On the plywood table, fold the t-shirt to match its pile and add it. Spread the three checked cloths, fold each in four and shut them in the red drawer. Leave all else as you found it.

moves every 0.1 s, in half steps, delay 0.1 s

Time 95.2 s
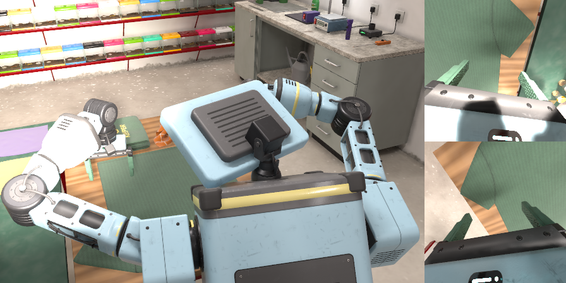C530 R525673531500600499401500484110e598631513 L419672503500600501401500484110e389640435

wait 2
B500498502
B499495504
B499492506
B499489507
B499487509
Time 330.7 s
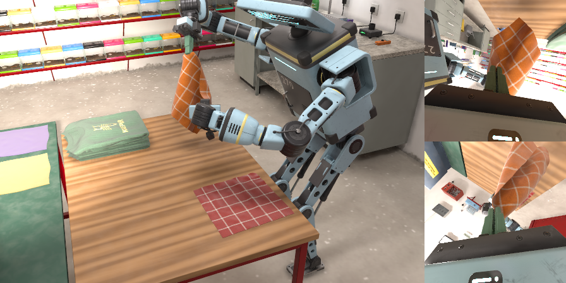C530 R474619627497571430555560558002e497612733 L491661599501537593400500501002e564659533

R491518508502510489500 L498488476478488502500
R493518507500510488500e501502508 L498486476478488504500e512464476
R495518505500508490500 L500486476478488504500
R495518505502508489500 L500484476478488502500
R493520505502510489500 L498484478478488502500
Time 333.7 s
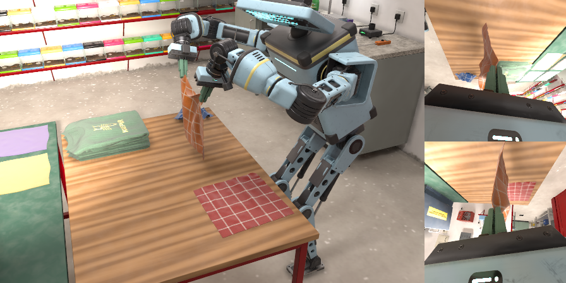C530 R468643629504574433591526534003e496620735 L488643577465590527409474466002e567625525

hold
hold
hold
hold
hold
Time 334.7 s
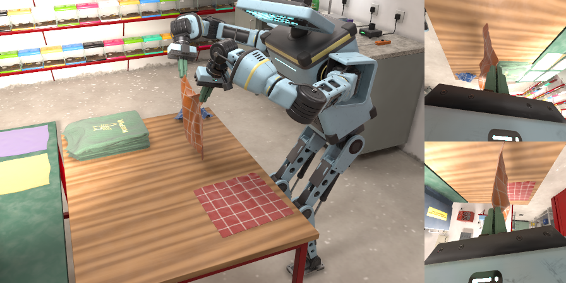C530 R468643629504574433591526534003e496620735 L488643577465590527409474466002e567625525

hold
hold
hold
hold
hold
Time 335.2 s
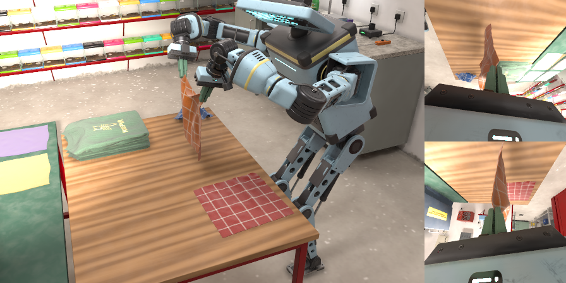C530 R468643629504574433591526534003e496620735 L488643577465590527409474466002e567625525

R485500496 L485500494
R468502493 L469500487
R451506488 L454504479
R439508484 L443508473
R437510484e491500459 L441510473
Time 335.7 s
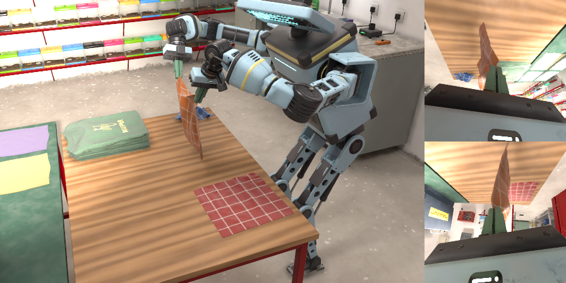C530 R460644627504574433591526534003e494621728 L480643574465590527409475466002e562625529

R441514486 L445512475
R449518488 L454516477
R460524490 L463520482
R470524493 L471520487
R481526495 L482522491
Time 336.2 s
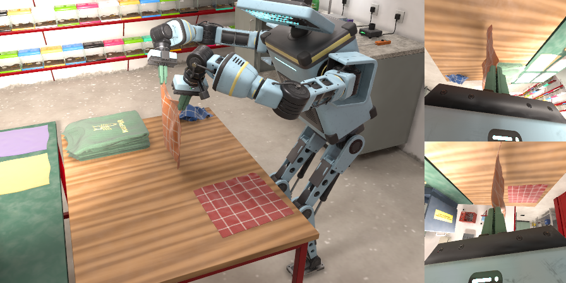C530 R446648624504574433590526534003e492624719 L467647568465590527409475466002e556626535

R492530499501500504500 L493528497498500502500
R500534502501498506500 L502534502497502505500
R509544505503498506500 L511542504497502505500e515522481
R517550505503498508500 L517552507496502503500e521522478
R522552509501498508500 L521552507496502503500
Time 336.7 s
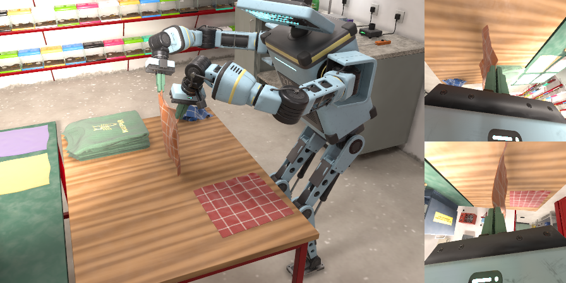C530 R446658624502575434589529536003e492629722 L467657568463589525410472468002e559631532

R522550511501496508500 L524550508497502505500
R524546510503496508500e505512528 L526544510495502505500
R528538510504496510500e504506526 L528538512495502505500
R533534513502494510500e507506531 L533536513495504505500
R535534514502494510500 L535534512495504505500
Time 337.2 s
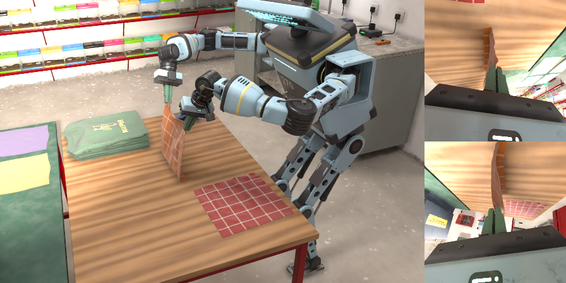C530 R453671627498576436585535539003e493632730 L474669570460589522410466471002e565637526

R535536514504496510500 L537534514495502505500
R537534514503496508500 L539532516495502505500
R539532516503494508500 L541532515495504505500
R539532516502496510500 L539534514495504505500
R539534514502496512500 L537532514495502505500
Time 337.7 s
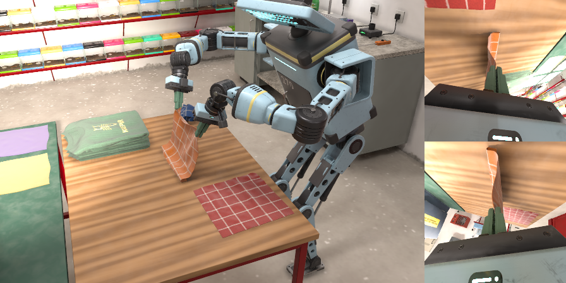C530 R463680631495578437580541544003e496634738 L485678574456588518411461476002e573642521

R537534514504494510500 L537534516495502505500e520508488
R535534514504494512500e507502517 L537534514495504505500
R535536512504494512500e507502517 L536534512493504505500
R535532512504494513500e507506515 L535534512493504505500
R535536514504494513500e507510515 L535534514493504507500
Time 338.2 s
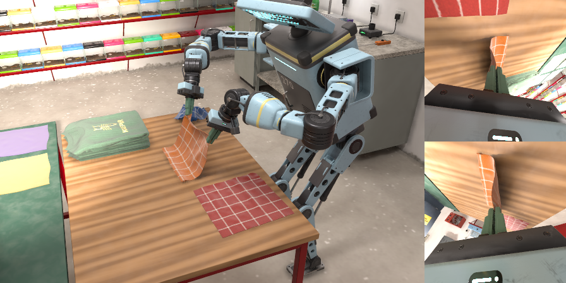C530 R473689634489579439572548549002e498636743 L495688578452587514413455481002e579645518

R535536512502494512500 L535534512493504507500
R533534513504494512500 L535534512493504507500
R533534513504494513500 L535534514493504505500
R535534512504494513500 L537534514493504505500
R535534514504494513500 L537534514493504507500
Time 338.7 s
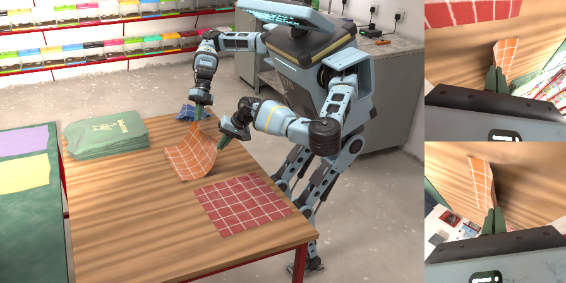C530 R483699638483579441563555555002e499640746 L504697581447584511415449487002e584650517

R535534514504494513500 L535534514491504508500
R535534514502494514500 L535532514491502508500
R537534514502494512500 L537532514493502505500
R537532514504494512500 L537532514493504505500
R536532512504494513500 L536532512493504507500
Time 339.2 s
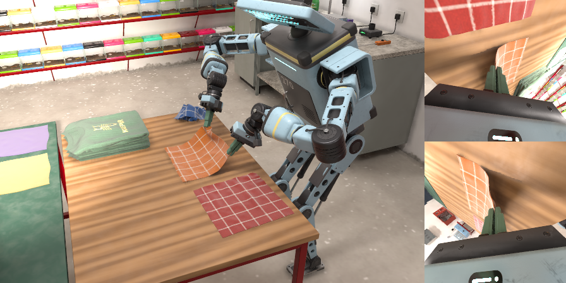C530 R493708642477578443553560560002e502647748 L514706585442581506418443493002e588657517

R536532512504496513500 L537532514493504507500
R537532514504496512500e506524501 L539532514493504507500
R537530514502494512500e507522503 L539530516493504505500
R537530514502494512500 L539530514495502505500
R537530514503496508500 L535528514497502505500e511520506
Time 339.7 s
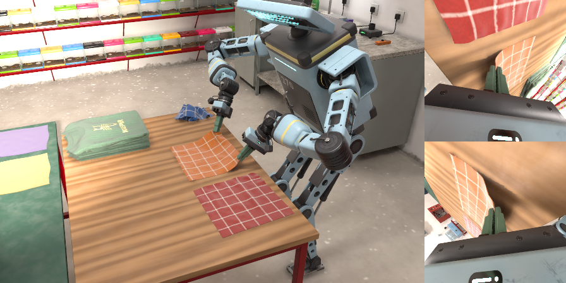C530 R503716645470577444542564565002e504654749 L524715589438578503422438500002e592665518

R533526513503498506500 L533526513496502503500
R524520510501498504500 L526520510496502503500
R517516507 L519514507
R511508504 L509508505
L502502502
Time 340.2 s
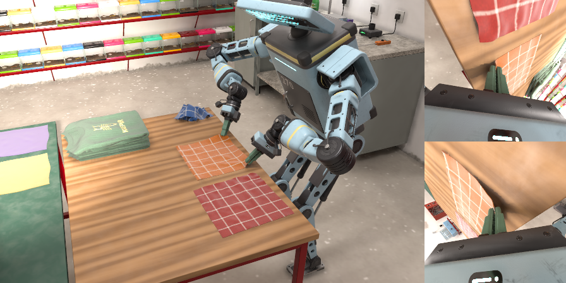C530 R510722648468577444538564567002e506659750 L531720591436577502423436502002e594668519

R500500500
hold
R500500500500500502500
R500500500500500502513 L500500500500500500514
R500500502502500500500 L502500500500500498500
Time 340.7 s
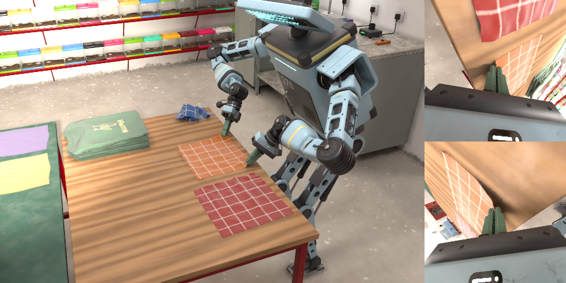C530 R510722648468577444538564567002e506659750 L532720591436577502423436502011e594668519

R500498502504500497500 L504500499499500496500
R502498502
hold
hold
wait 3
R503502506504500497500 L506500501499500496500
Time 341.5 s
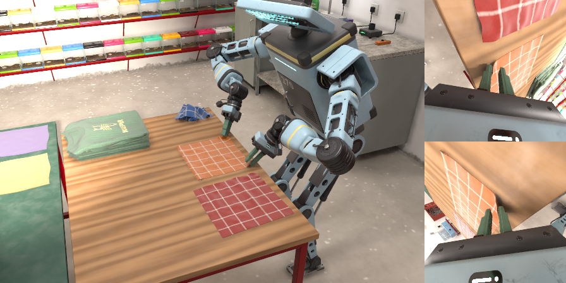C530 R511722649469578445538563568015e505658750 L532720591437578502422437502016e594668519

R506502513509500494504 L514500500500500490504
R509502519515500491500 L522502498501500484500
R514502522521500490503 L526502498500500478500
R514494524522500488500 L526496500498500474500
R514486522524500486500 L527486502499500472500
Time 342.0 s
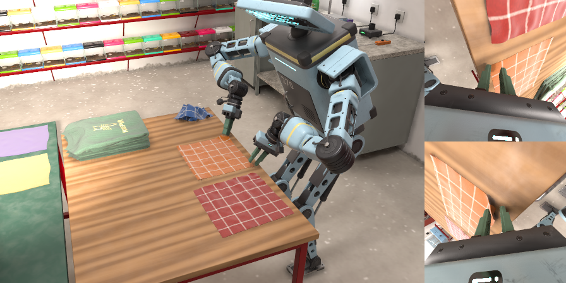C530 R514722654476587458543549576021e503654748 L538720591451587501413451503020e592665519

R511478518524502486500 L522478500502498473500
R509474515522504486500 L516472497502496475504
R504474510514512488500 L509468492507490481500
R501478506508520488503 L501466492512484486500
R498478502507526491500 L494464489514480489500
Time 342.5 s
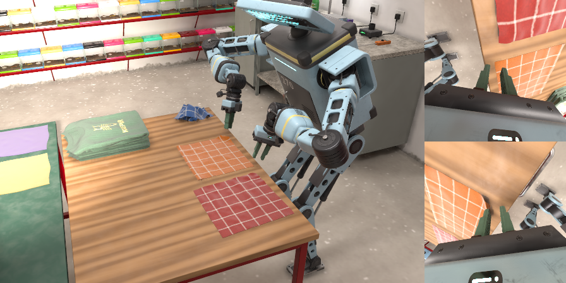C530 R515715657484595474555531578024e499648743 L541712590469595504405469494024e589659517

R496478501507526491500 L489462486517480491503e512468486
R496478501505526491500e492482487 L487462484517480491500
R496480503505526491500 L485462482517480491500
R496480501504524489500 L483462483515480491500
R496480501506524489504 L483464483514480489503
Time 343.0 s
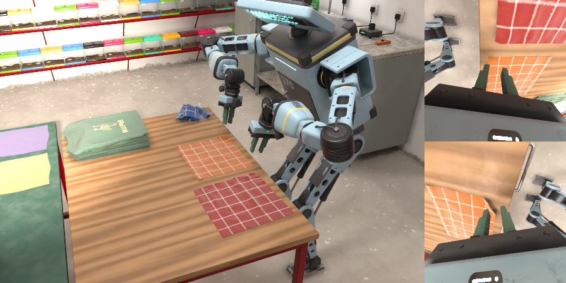C530 R514709658487598482574521563024e497644740 L538702586475596513406480472027e593651514

R496478501507526491500 L483464483516478489500
R496480499505526491500 L483466483517480491500
R497480496503526491500 L484468487518486499500
R498480498503524493500 L484470488521492507503
R497478494503524495500 L484472488526494510500
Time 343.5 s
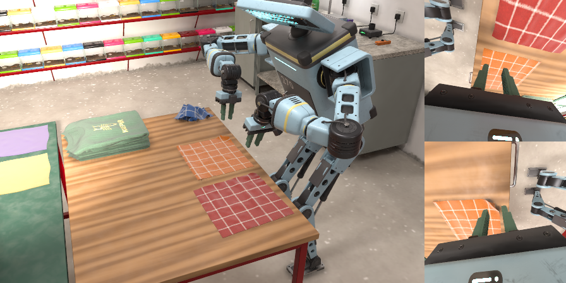C530 R513704657492599489589512544028e496642737 L533693582476594526411490456033e598647511

R498478490503526495500 L482472489526496510500
R500480486503526495500 L482472489526496510500
R501480484503526495500 L482472489526496512500
R503480479503526495500 L482472489524494512500
R502480477503524495500 L484472488524494510504
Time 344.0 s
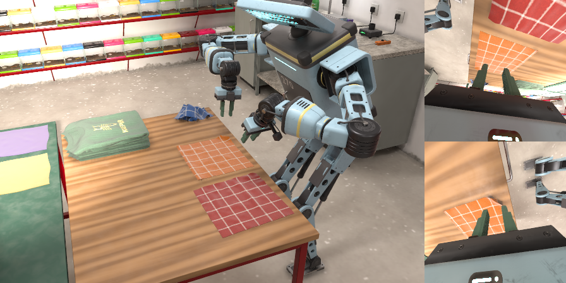C530 R513698653494600494597507521028e494640730 L528685579466582546414493450033e610646509

R502480475503526495500e490484465 L482474489526496510500
R504480475503526495500 L482474489526496512500
R505480471503524495500 L482474487526494512500
R505478471503524495500 L482474487524494512503
R505480471503524495500 L484478487524496510500
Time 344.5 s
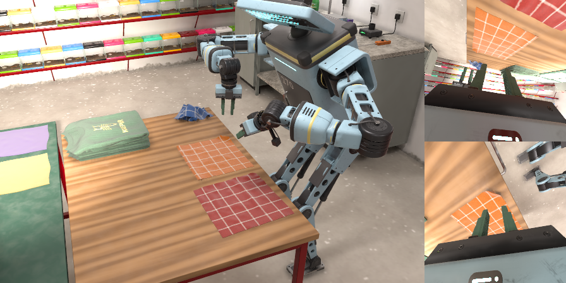C530 R514692646497600499600503498028e491637720 L523677576456565562417497444040e617645508

R503484471501522496500 L486482490522496509500
R502488477501518496500 L486486490517496507500
R504490485502512498500 L491490493511498506500
R501494494500506500500 L495494497
R502498498 L500498500502500502500
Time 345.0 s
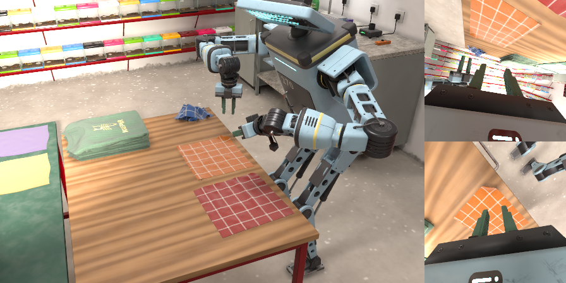C530 R515689641500600500599500483028e491635714 L521674573451553569418500442040e620646509

hold
hold
hold
B500498500
B500494500
B500490500
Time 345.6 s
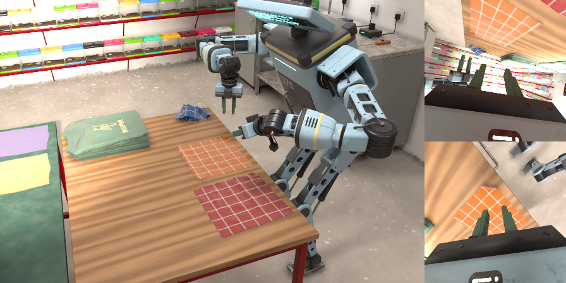C530 R515689641500600500599500483028e490636715 L521674574451553569418500442040e620646510

B500485500
B499481500
B499478500
B500475500
B500471500
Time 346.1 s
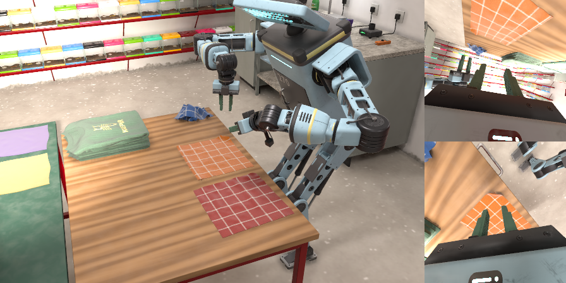C530 R511689652500600500599500483028e487636725 L517674584451553569418500442040e616646520

B499468501
B499467501
B499465500
B499464500
B500463500
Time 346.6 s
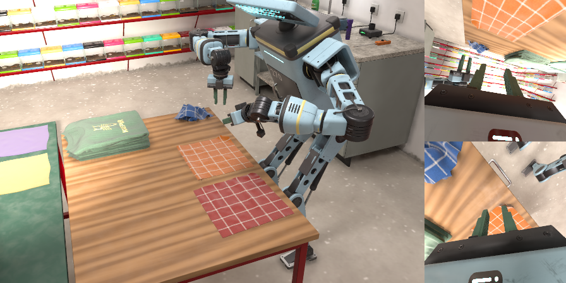C530 R505689669500600500599500484028e481636742 L511674602451553569418500442040e611646537

B500462500
B499462500
B499463501
B499464501
B499466500
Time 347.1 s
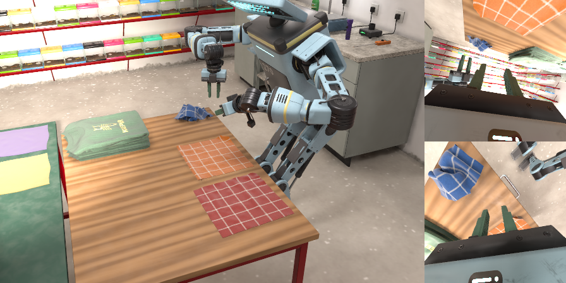C530 R499689688500600500599500484028e474636761 L504674621451553569419500442040e604646556

B499468500
B500470500
B500473500
B500477500
B499481500
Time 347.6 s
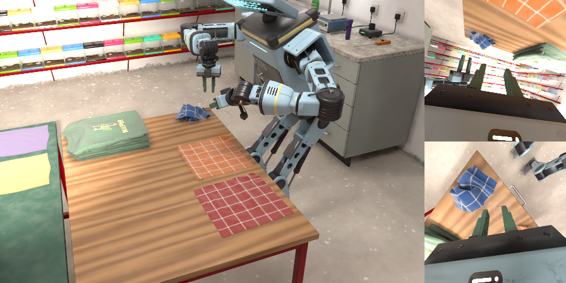C530 R493689703500600500599500484028e469636776 L499674636451553569419500442040e599646571

B499484500
B500488500
B500492500
hold
hold
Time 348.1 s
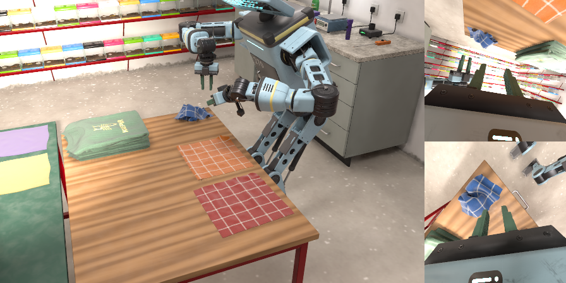C530 R491689709500600500599500484028e467636782 L497674641451553569419500442040e597646577

hold
hold
hold
R502512502
R504524501
